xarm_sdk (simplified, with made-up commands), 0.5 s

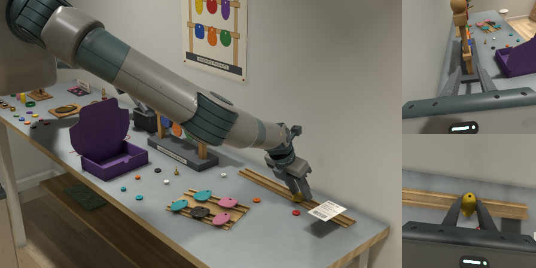R 707 -431 24, 50 6 -87, 11 -99 0, 40. L 565 230 127, 10 -86 -50, -99 -12 0, 42. Base. Camera -296 -1435 826, 50 77 -40, 83 -55 -2
right.set_servo_cartesian([706.7, -431.3, 24.2, -179.7, -29.9, 5.9])
right.set_gripper_position(267)
left.set_servo_cartesian([564.5, 230.5, 126.8, 179.7, -59.9, -83.0])
left.set_gripper_position(280)
base.move(0.0, 0.0, 0.0)

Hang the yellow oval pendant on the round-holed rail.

right.set_servo_cartesian([692.9, -419.0, 58.4, -179.8, -32.1, 6.4])
right.set_gripper_position(229)
left.set_servo_cartesian([564.6, 230.3, 126.8, 179.7, -60.0, -83.0])
base.move(0.1, -0.1, 0.0)
